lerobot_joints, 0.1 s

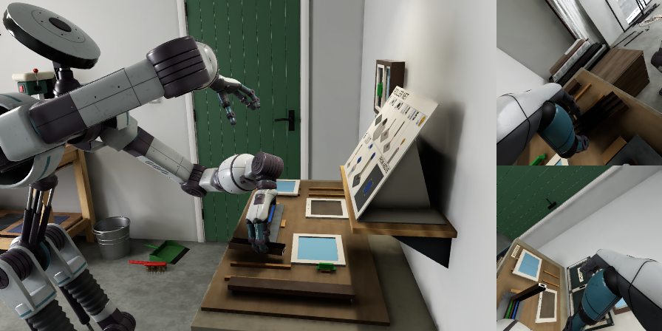R joints 131 -2 -87 106 -127 69 -130, 547 387 442, 49 2 -87, 41 88 25, 119, tips 21 -14 152, 30 130 154, 6 130 155. L joints 58 32 -36 104 75 -85 -58, 649 79 69, 16 -2 -99, 18 98 1, 37, tips 21 -29 153, 30 -87 154, 6 -87 154. Torso joints 488. Base. Camera 805 -997 653, -17 94 -28, 99 17 -4
{"right_j1.pos": 131.4, "right_j2.pos": -1.7, "right_j3.pos": -87.4, "right_j4.pos": 105.9, "right_j5.pos": -126.9, "right_j6.pos": 68.9, "right_j7.pos": -130.2, "right_grip.pos": 100, "right_thumb_x.pos": 21.3, "right_thumb_y.pos": -13.6, "right_thumb_z.pos": 151.9, "right_index_x.pos": 29.9, "right_index_y.pos": 129.6, "right_index_z.pos": 153.6, "right_middle_x.pos": 5.8, "right_middle_y.pos": 130.3, "right_middle_z.pos": 154.5, "left_j1.pos": 57.8, "left_j2.pos": 32.2, "left_j3.pos": -36.1, "left_j4.pos": 104.0, "left_j5.pos": 74.8, "left_j6.pos": -85.3, "left_j7.pos": -58.0, "left_grip.pos": 31, "left_thumb_x.pos": 21.2, "left_thumb_y.pos": -29.4, "left_thumb_z.pos": 152.8, "left_index_x.pos": 30.0, "left_index_y.pos": -86.8, "left_index_z.pos": 154.2, "left_middle_x.pos": 6.1, "left_middle_y.pos": -86.7, "left_middle_z.pos": 154.5, "t1.pos": 488.0, "forward.pos": 0.0, "left.pos": 0.0, "turn_left.pos": 0.0}

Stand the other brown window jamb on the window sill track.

{"right_j1.pos": 131.7, "right_j2.pos": 0.0, "right_j3.pos": -88.5, "right_j4.pos": 108.2, "right_j5.pos": -128.1, "right_j6.pos": 69.6, "right_j7.pos": -129.9, "right_grip.pos": 100, "right_thumb_x.pos": 21.3, "right_thumb_y.pos": -13.5, "right_thumb_z.pos": 151.9, "right_index_x.pos": 30.0, "right_index_y.pos": 129.5, "right_index_z.pos": 153.6, "right_middle_x.pos": 5.7, "right_middle_y.pos": 130.2, "right_middle_z.pos": 154.5, "left_j1.pos": 55.2, "left_j2.pos": 31.8, "left_j3.pos": -32.7, "left_j4.pos": 104.7, "left_j5.pos": 77.2, "left_j6.pos": -82.3, "left_j7.pos": -53.5, "left_grip.pos": 18, "left_thumb_x.pos": 23.2, "left_thumb_y.pos": -54.4, "left_thumb_z.pos": 145.8, "left_index_x.pos": 29.4, "left_index_y.pos": -69.9, "left_index_z.pos": 150.1, "left_middle_x.pos": 5.9, "left_middle_y.pos": -76.6, "left_middle_z.pos": 151.3, "t1.pos": 488.0, "forward.pos": 0.0, "left.pos": -0.1, "turn_left.pos": 0.0}
